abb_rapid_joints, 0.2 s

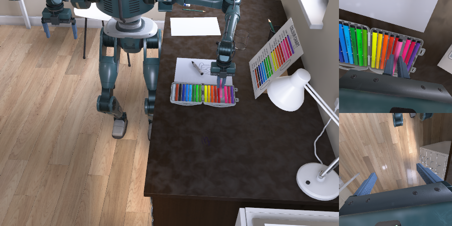R joints 114 52 -88 108 -69 105 -120, 400 -221 1064, -1 -1 -100, 0 100 -1, 110. L joints 57 84 -69 95 85 -78 10, 392 499 811, 1 0 -100, 2 100 0, 12. Torso joints 328. Base. Camera 1757 321 1937, -72 -4 -70, -6 100 1
T_ROB_R: MoveAbsJ [113.8,51.5,-87.7,108.2,-68.7,105.4,-120.2], vmax, fine, tool0;
T_ROB_R: g_MoveTo 110.0;
T_ROB_L: MoveAbsJ [56.8,83.6,-68.9,94.7,85.2,-78.2,10.0], vmax, fine, tool0;
T_ROB_L: g_MoveTo 11.6;
Set_torso [328.3];
Set_base [0.0,0.0,0.0];

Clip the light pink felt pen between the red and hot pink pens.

T_ROB_L: MoveAbsJ [56.7,83.8,-68.5,92.3,85.7,-78.1,7.4], vmax, fine, tool0;
T_ROB_L: g_MoveTo 7.4;
Set_base [-0.1,0.0,0.0];
